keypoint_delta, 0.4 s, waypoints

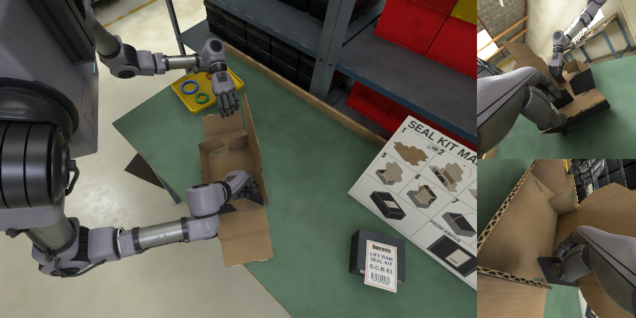R -23 794 357, 51 86 -8, 18 -2 98, 0, tips 13 41 122, 21 54 125, 5 51 124, -11 50 120, -28 47 109. L -101 750 665, 11 89 -45, -21 46 86, 33, tips 15 -22 124, 23 -70 126, 5 -70 125, -13 -71 122, -33 -71 110. Base. Camera 841, -5 85 52, 100 6 0

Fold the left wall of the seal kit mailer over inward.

R497512498496502499496503499t507535479i498477488m500491495r500500500l500501500 L498506496499502502501497495t501506501i500500500m500500500r500500500l500500500 B500500500
